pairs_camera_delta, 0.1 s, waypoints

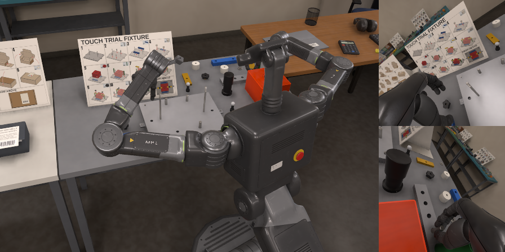R 310 -283 1869, -4 74 67, -88 -34 32, 4, tips 15 34 125, 24 53 125, 7 55 126, -10 40 61, -21 40 55. L -160 -131 1446, -4 75 67, 53 58 -62, 53, tips 14 -13 125, 24 -81 126, 6 -80 125, -10 -40 66, -21 -39 60. Base. Camera 1084, 4 -74 -67

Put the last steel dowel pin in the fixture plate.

R: position x=-8 y=-37 z=-47 rotation rx=-0.2 ry=+0.9 rz=+0.3 grip=-4 thumb thumb_x=+1 thumb_y=+6 thumb_z=-2 index index_x=+0 index_y=-2 index_z=-1 middle middle_x=+0 middle_y=-4 middle_z=-1 ring ring_x=+0 ring_y=+1 ring_z=-1 little little_x=+0 little_y=+1 little_z=-2 | L: position x=-1 y=+0 z=+0 rotation rx=+0.3 ry=+0.5 rz=+0.5 thumb thumb_x=+0 thumb_y=-1 thumb_z=+0 index index_x=+0 index_y=+0 index_z=+0 middle middle_x=+0 middle_y=+0 middle_z=+1 ring ring_x=+0 ring_y=+0 ring_z=+0 little little_x=+1 little_y=+0 little_z=-1 | base forward=+0 left=+0 turn_left=+0.0
